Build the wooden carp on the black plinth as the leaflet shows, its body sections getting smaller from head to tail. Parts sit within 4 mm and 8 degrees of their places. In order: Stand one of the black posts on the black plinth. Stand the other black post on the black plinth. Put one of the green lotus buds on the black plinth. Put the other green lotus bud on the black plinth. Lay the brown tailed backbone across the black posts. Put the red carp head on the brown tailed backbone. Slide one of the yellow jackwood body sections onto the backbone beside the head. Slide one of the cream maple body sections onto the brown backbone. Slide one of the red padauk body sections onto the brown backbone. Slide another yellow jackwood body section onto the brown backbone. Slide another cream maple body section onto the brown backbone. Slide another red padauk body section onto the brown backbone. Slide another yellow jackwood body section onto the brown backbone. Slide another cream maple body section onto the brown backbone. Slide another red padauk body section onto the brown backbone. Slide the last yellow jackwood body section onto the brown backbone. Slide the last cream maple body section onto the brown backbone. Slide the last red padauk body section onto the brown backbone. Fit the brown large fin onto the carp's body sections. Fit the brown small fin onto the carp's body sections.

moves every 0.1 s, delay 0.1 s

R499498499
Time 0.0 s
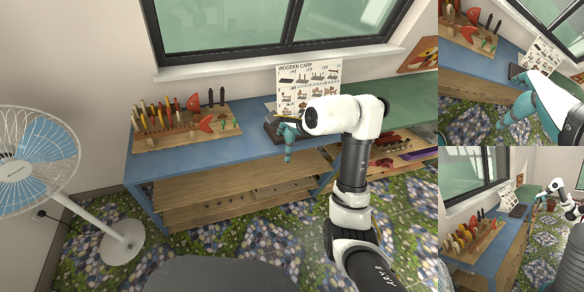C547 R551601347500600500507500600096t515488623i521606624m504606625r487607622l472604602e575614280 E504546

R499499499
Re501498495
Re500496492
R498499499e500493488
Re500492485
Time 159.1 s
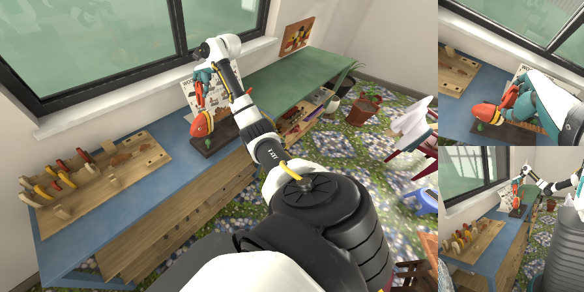C549 R478601417482597486440500580033t515514624i515578625m506545563r490542556l478542551e525593339 E457549

hold
hold
hold
hold
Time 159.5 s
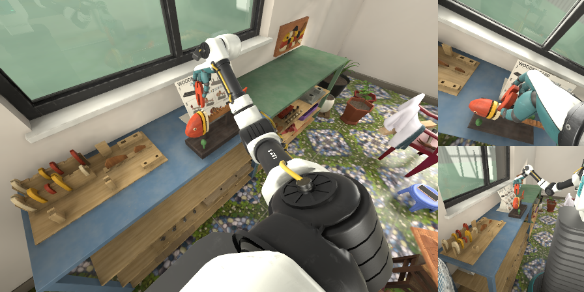C549 R479601417482597486440500580033t515514624i515578625m506545563r490542556l478542551e528593339 E457549

hold
hold
hold
hold
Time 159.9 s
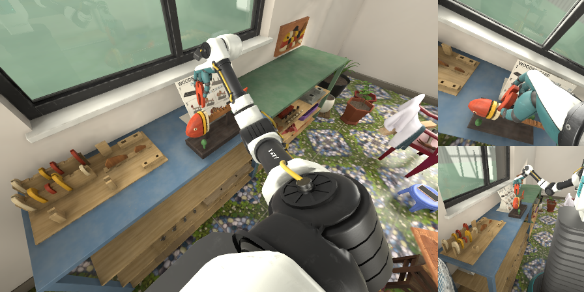C549 R479602417482597486440500580033t515514624i515578625m506545563r490542556l478542551e528593339 E457549

hold
hold
hold
R508500503500497500500
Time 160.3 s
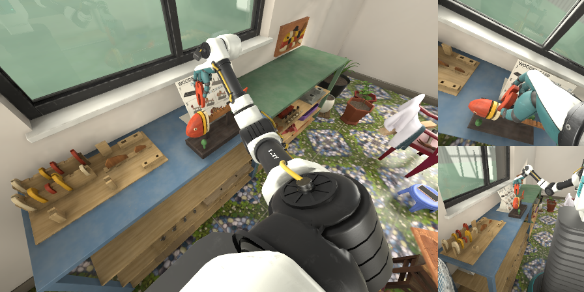C549 R479602417482597486440500580033t515514624i515578625m506545563r490542556l478542551e528593339 E457549

R515504508500495500500
R520513512500493501500
R519524512500493501500
R514532508500494501500
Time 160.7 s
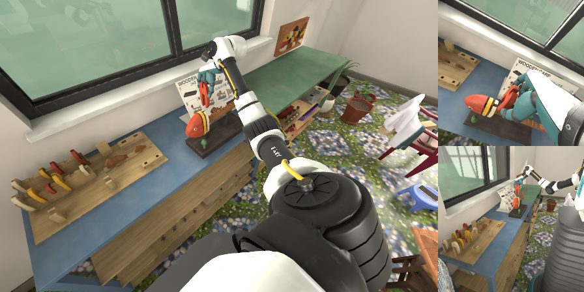C549 R484605420482597485435500576033t515514624i515578625m506545563r490542556l478542551e531591340 E457549

R507533503500496500500
R500526497
R496517494
R495508494
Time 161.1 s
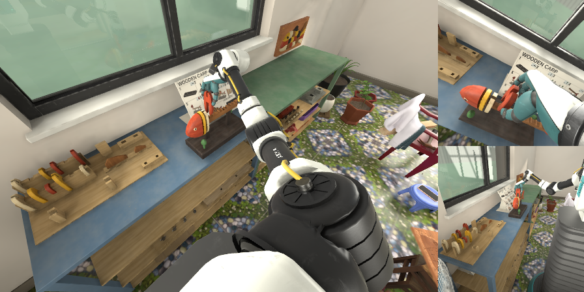C549 R487617422483597484431500573033t515514624i515578625m506545563r490542556l478542551e532592339 E457549

hold
R499499497
hold
hold
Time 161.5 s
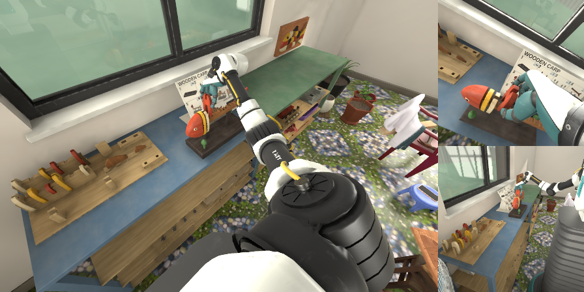C549 R486619421483597484431500573033t515514624i515578625m506545563r490542556l478542551e533594338 E457549

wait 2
R500499499
R500501499
R500506499
R500510498501500500500
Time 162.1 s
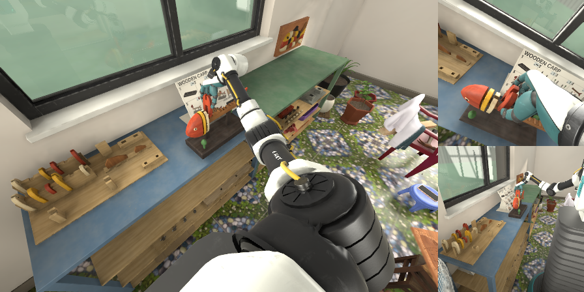C549 R486620421483597484431500573033t515514624i515578625m506545563r490542556l478542551e533594338 E457549

R500515497503500497500
R499518496505500495500
R497521496507500493500
R497522495508500492500
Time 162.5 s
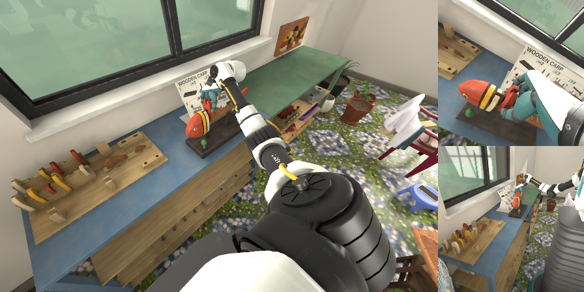C549 R486626421487598488431500573033t515514624i515578625m506545563r490542556l478542551e532597336 E457549

R497520496507500493500
R498515496506500494500
R499509497
R500503498502500498500
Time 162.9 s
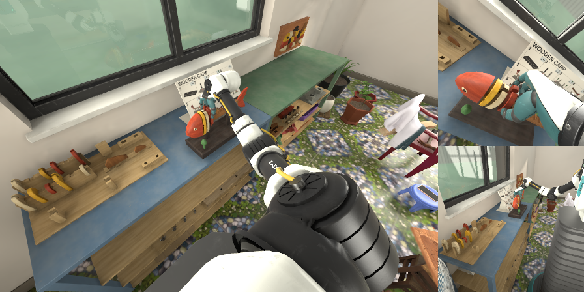C549 R485634420495600496431500573033t515514624i515578625m506545563r490542556l478542551e531602332 E457549

hold
hold
R499498498
hold
hold
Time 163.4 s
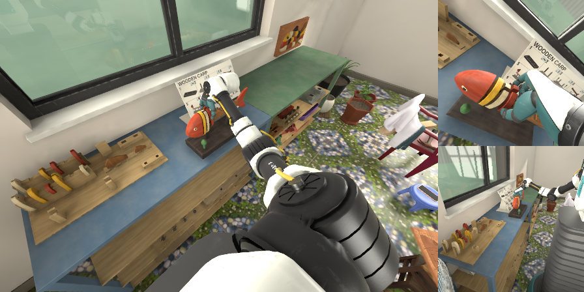C549 R485635421496600497431500573033t515514624i515578625m506545563r490542556l478542551e531603332 E457549

hold
R500500498
R500503498
R499504498
R499504498
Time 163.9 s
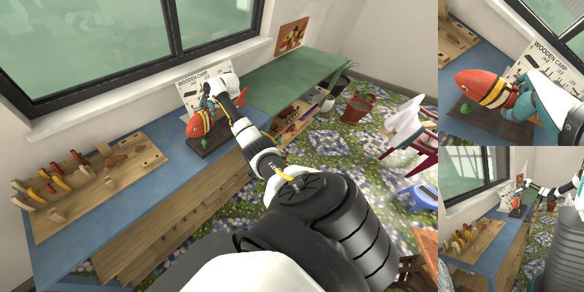C549 R485636420496600497431500573033t515514624i515578625m506545563r490542556l478542551e531604332 E457549

R499501497
R499500497
R498498496
R498498496
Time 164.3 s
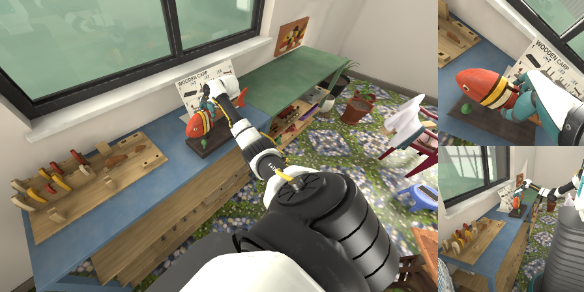C549 R485637420496600497431500573033t515514624i515578625m506545563r490542556l478542551e530604331 E457549

R499499497498500502500
R500501499495500505500
R502503501492500508500
R503503502491500510500
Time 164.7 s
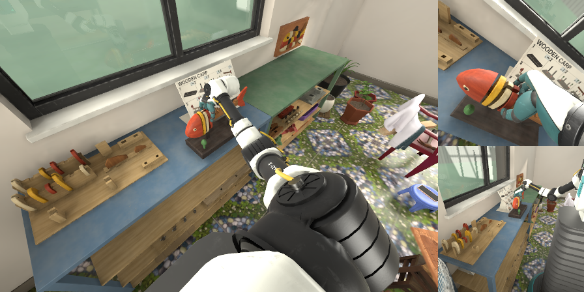C549 R484638420493599493431500573033t515514624i515578625m506545563r490542556l478542551e531604331 E457549

R503501501493500508500
hold
hold
hold
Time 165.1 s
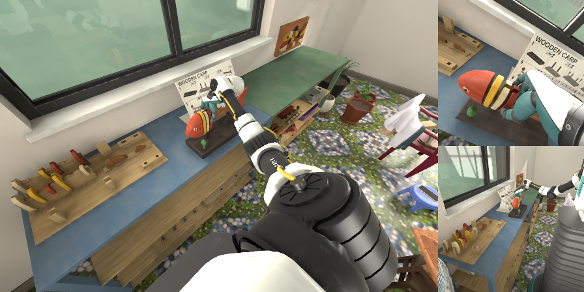C549 R485639420484598485431500573033t515514624i515578625m506545563r490542556l478542551e531600334 E457549

hold
Rt500509499i501491499r500501500
R500497498t500503500i500497500
Rt500499500i500501500r500499500
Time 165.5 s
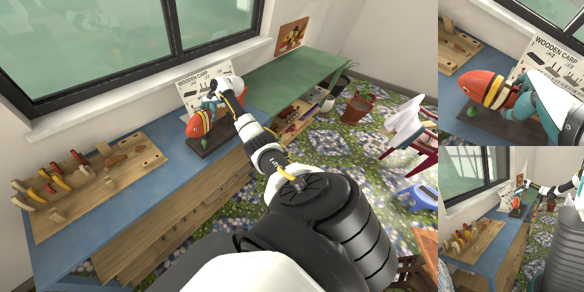C549 R485639420484598485431500573033t514513624i515578625m506545563r490542556l478542551e532600334 E457549

R500495498t500497500i500503500r500499500
R500487498t500495500i500505500
R500478498t500486500i500515500m500499505r500500503l500499504
R500470498t501489500i500513500m500498507r500499504l500499503
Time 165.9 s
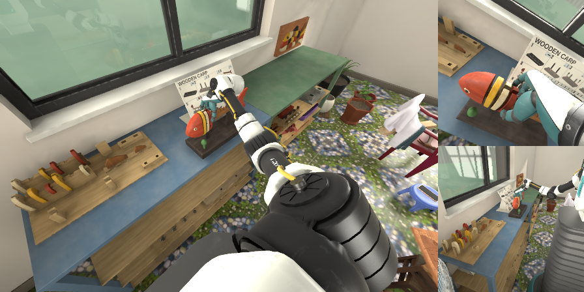C549 R485637420484598485431500573040t514509624i515583625m506545563r490542556l478541551e532600334 E457549

R500466498t501494500i500508500m500498508r500499507l501498506
R500463499i500501500m500500506l501500503
R500462499m500501504r500500504l500500503
R500467498r500500502l500500502
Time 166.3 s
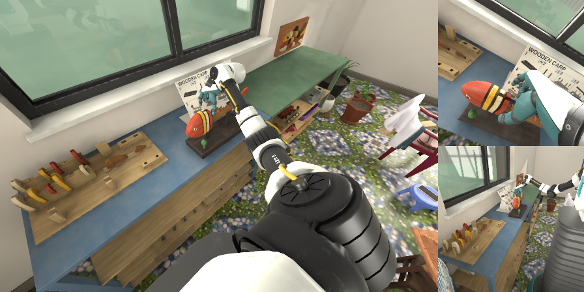C549 R485625420484598486431500573053t515500625i515594626m506543572r490540564l478540557e533597336 E457549

R500474498r500500502
R500485498m500500501
Rl501500501
hold
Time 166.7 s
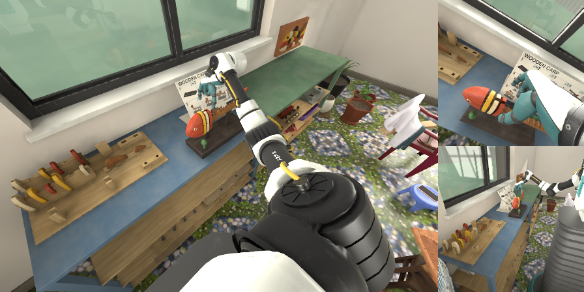C549 R485616420484598485431500573053t515500625i515593626m506544574r490540566l478540558e532594338 E457549

R500498498
Rl500499501
B502503504
B507511514
B514522530
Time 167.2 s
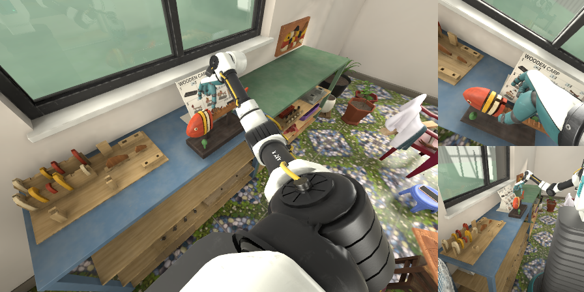C549 R484616420484598485431500573053t515500625i515593626m506544574r490540566l479539560e532594338 E457549

R494498498 B521533545
B528543558
B532551567
B533555572
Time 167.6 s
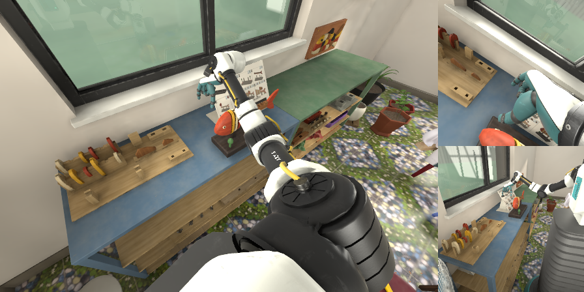C549 R483616419484598485431500573053t515500625i515593626m506544574r490540566l479539560e535595337 E457549

B533556573
B532553569
B528546562
B524538552
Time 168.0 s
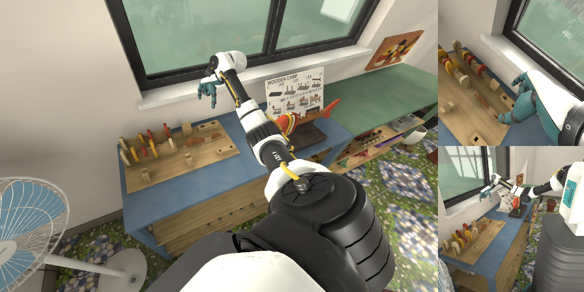C549 R485616420485598485431500573053t515500625i515593626m506544574r490540566l479539560e540594337 E457549

B517528538
B511516522
hold
hold
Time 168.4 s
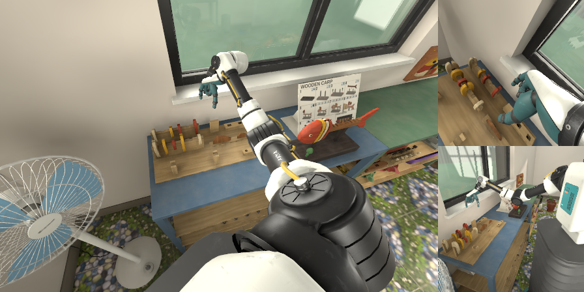C549 R487616420485598485431500573053t515500625i515593626m506544574r490540566l479539560e537594338 E457549

hold
hold
hold
hold
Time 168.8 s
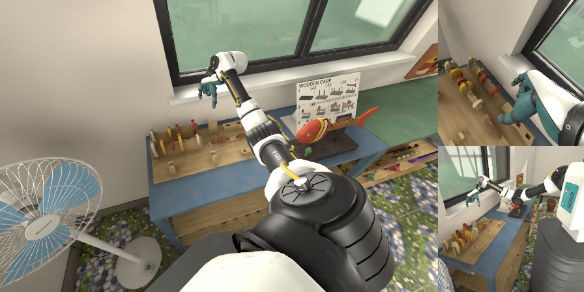C549 R484616420484598485431500573053t515500625i515593626m506544574r490540566l479539560e532594338 E457549

hold
hold
hold
hold
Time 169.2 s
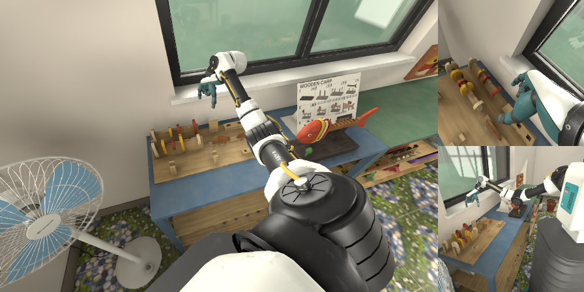C549 R485616420484598485431500573053t515500625i515593626m506544574r490540566l479539560e533594338 E457549

hold
R489498494500503500500i500501500
R477498488500507500500t500504500i500496500m500500499r500500499l500501499
R464498481500512500500t500499500i500501500m501500500r500499500
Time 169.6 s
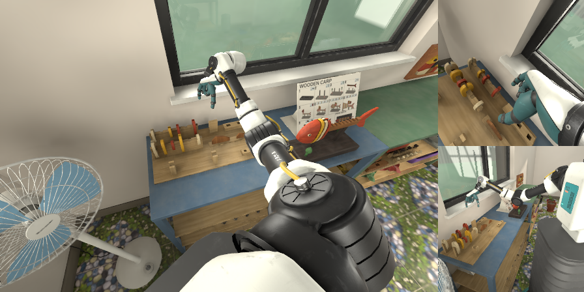C549 R483616419484598485433500574053t515500625i515594626m506544574r490540566l479539560e532595338 E457549

R457498477500515500500t500504500i500496500m500500499r500500499
R453498472500517500500t500499500i500501500m500500501r500500501l501500501
R454500470500518500500
R460510470500517500500
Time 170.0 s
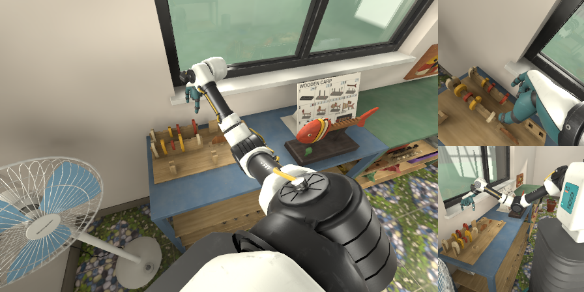C549 R467616411481598489449500586050t515502625i515591626m506543574r490540566l479539559e522603332 E457549

R467523473500515500500
R477538480500510500500
R484547486500506500500
R490551491500504500500
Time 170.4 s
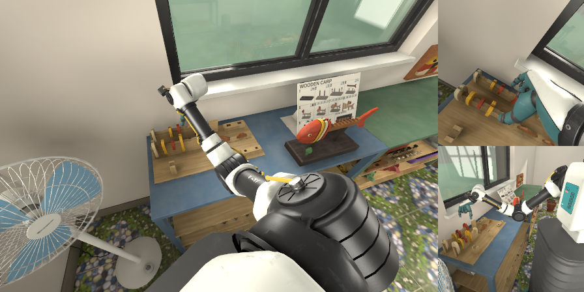C549 R456627403479598492465500594052t515501625i515592626m506544575r490540567l479539560e511612321 E457549

R492547493500504500500
R494537494
R495526495500502500500
R497513497
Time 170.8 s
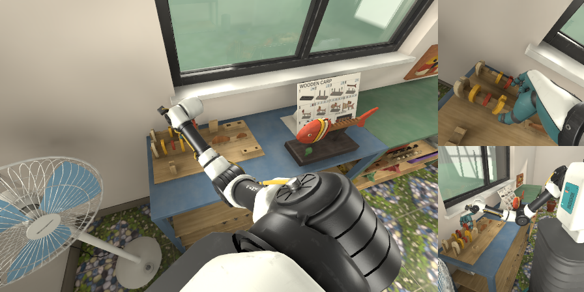C549 R452644401479597493469500595052t515501625i515592626m506544575r490540567l479539560e509618314 E457549

R499505498
hold
hold
hold
R500506499t500504500i500496500
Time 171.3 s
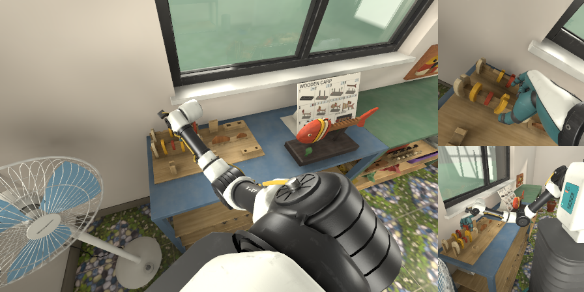C549 R452647400479597493470500595052t515501625i515592626m506544575r490540567l479539560e509618313 E457549

R500514499
R500521499t500504500
R500521499501500501500t500504500i500497500
R500521499i500497500
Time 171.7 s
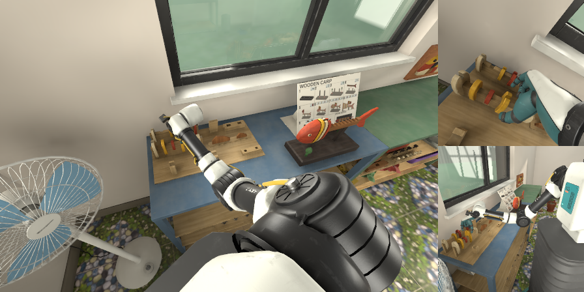C549 R452653401479597493470501595046t515505625i515589626m506544575r490540567l479539560e509619312 E457549

R500520498t500504500i500496500
R500518498t500503500i500496500
R500515498t500503500i500496500
R500509498t500503500i500496500
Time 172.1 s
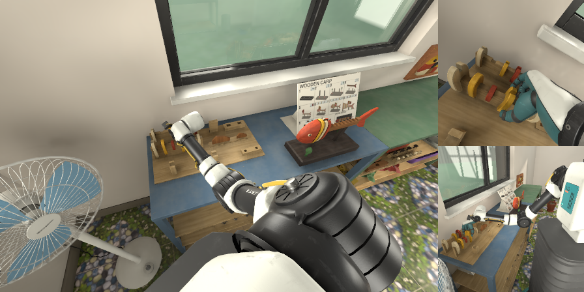C549 R452661401478597493469500595039t515509625i515584626m506544575r490540567l479539560e509620310 E457549

Rt500503500i500496500
Rt500503500i500496500
Rt500503500i500495500
Rt500503500i500495500
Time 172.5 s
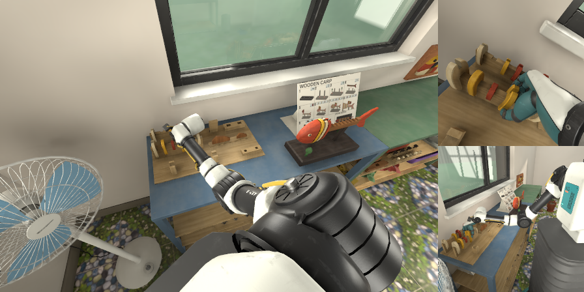C549 R452663400478597493470500595034t515513625i515579626m506544575r490540567l479539560e509620310 E457549

Rt500500499i500498500
Rt500505499i500495499m500500499r500500499l500500499
Rt500510499i501491498m500500497r500500497l500500497
Rt500512499i501489498
Rm500500497r500500497l501500497
Rt501513499i501488499m500500497r500500497l501500498
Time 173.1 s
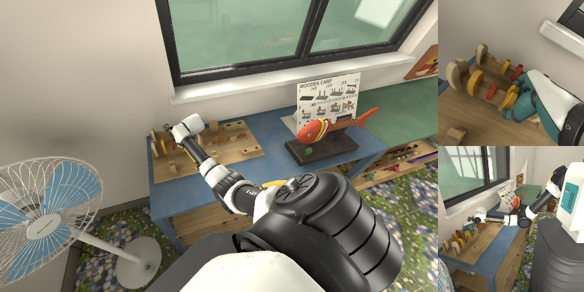C549 R452663400478597493470500595031t515514624i515577625m506544572r490540564l479539557e509620310 E457549

R500493499m500500497r500500497l501500498
R500484499t501512499m500500497r500500497l500500498
R499475500
R499469499m500500497r500501497l500500498
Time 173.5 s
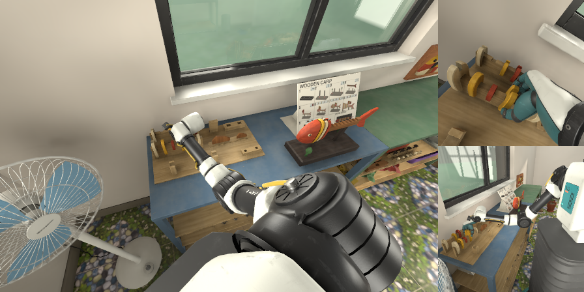C549 R452659400478597493470500595031t515514624i515577626m506544568r490540560l479540555e509620310 E457549

R500465499
R501463498m500500497r500501498l500501498
R500457499
R500450499m500501498r500501498
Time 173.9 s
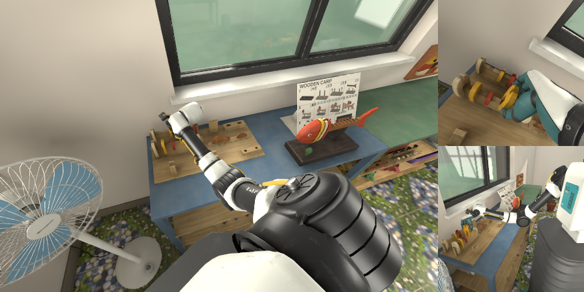C549 R452647400478597494470499595031t515514624i515577626m506544565r490541558l479540552e509619312 E457549

R501443500
R503441500500499499500m500501498r499501499l500501499
R506441502500498500500
R509440505500497500500
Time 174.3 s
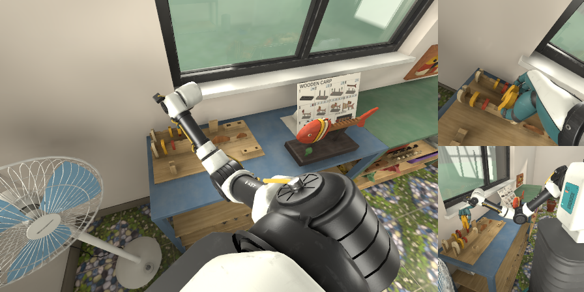C549 R453627401478597494469499595032t515514624i515577626m506545563r490542556l478541551e507615317 E457549

R515443509500495500500r500501499
R520448514500493500500
R529462521500490500500
R539478527500487500500
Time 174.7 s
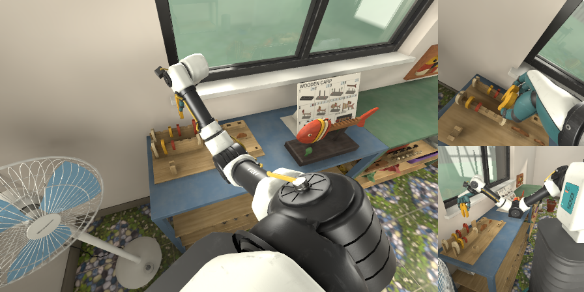C549 R459607405479597492463499593032t515514624i515577626m506545562r490543556l478542551e509606327 E457549

R546491529499485500500
R548497528500485500500
R542497522500488500500
R533498515501491500500
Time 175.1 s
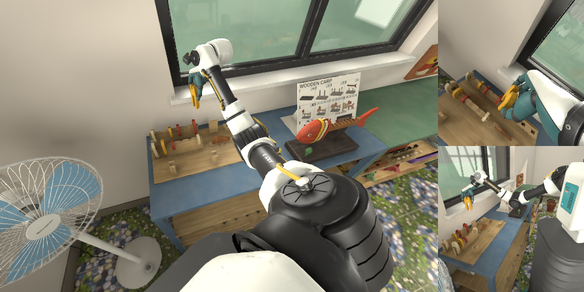C549 R475604416481597488446500584032t515514624i515577626m506545562r490543556l478542551e523596336 E457549

R521498508500494500500
hold
hold
R500498498
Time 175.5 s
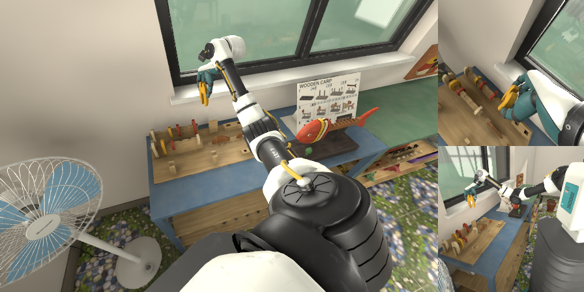C549 R482604420482597486440500580032t515514624i515577626m506545562r490543556l478542551e530592339 E457549

hold
hold
B498497496
B495493489
B491487482
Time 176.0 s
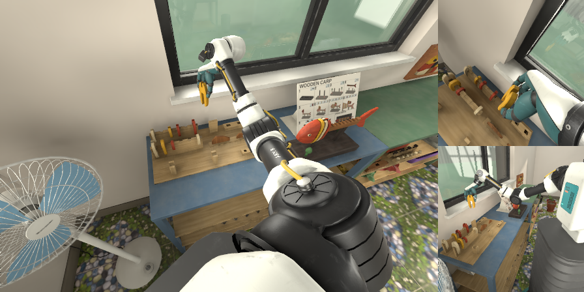C549 R483604420482597486440500580032t515514624i515577626m506545562r490543556l478542551e531592339 E457549

B486482475
B482477468
B480473462
B477469456
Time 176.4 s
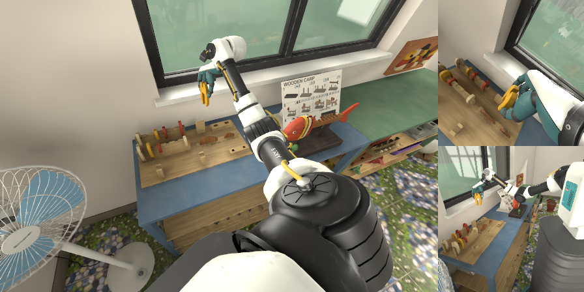C549 R484604420482597486440500580032t515514624i515577626m506545562r490543556l478542551e532592339 E457549

B475468453
B474467451
B474466451
B474465451
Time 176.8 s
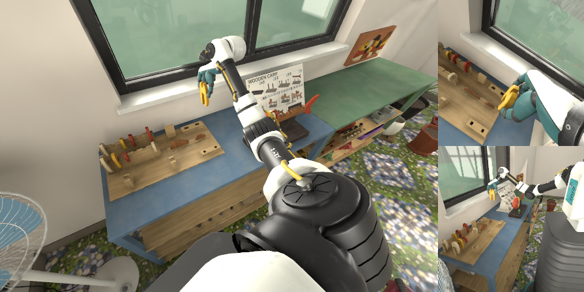C549 R483604419482597486440500580032t515514624i515577626m506545562r490543556l478542551e531592339 E457549

B474467452
B476469455
B478472459
B482475465
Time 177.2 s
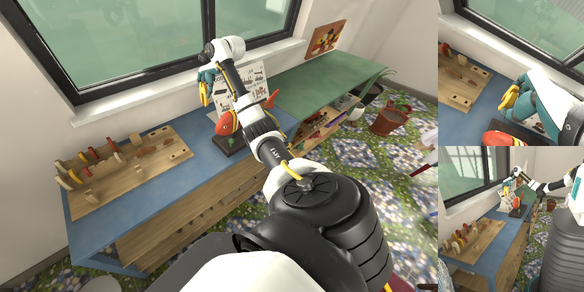C549 R482604419482597486440500580032t515514624i515577626m506545562r490543556l478542551e530592339 E457549

B485480471
B489485478
B492490486
B497495494
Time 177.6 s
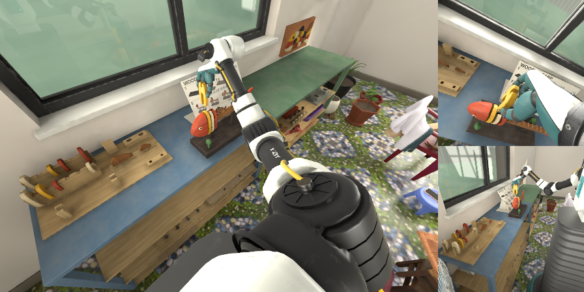C549 R482603419482597486440500580032t515514624i515577626m506545562r490543556l478542551e529592339 E457549

hold
hold
hold
hold
